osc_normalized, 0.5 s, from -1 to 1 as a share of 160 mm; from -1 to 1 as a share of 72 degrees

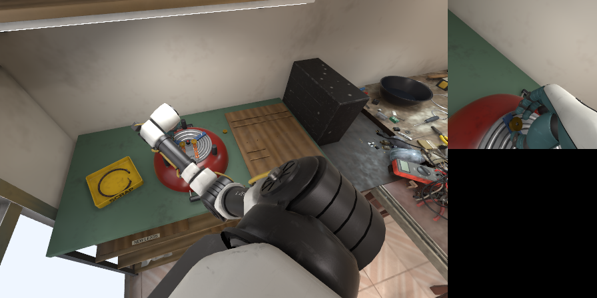R 563 -344 137, -1 -1 -100, 84 -54 0, 27, tips 15 26 124, 24 69 126, 6 68 125, -10 40 61, -21 40 55. Base. Head -51 51. Camera 40 -63 732, 40 -49 -78, -78 -63 0

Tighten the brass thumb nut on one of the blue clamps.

[-0.002, 0.003, -0.020, -0.002, 0.003, 0.782, 0.40, 0.002, -0.008, 0.000, 0.000, 0.000, 0.000, 0.000, 0.000, 0.000, 0.001, 0.004, 0.020, -0.001, 0.000, 0.008, 0.000, 0.000, 0.000, 0.000, 0.000]
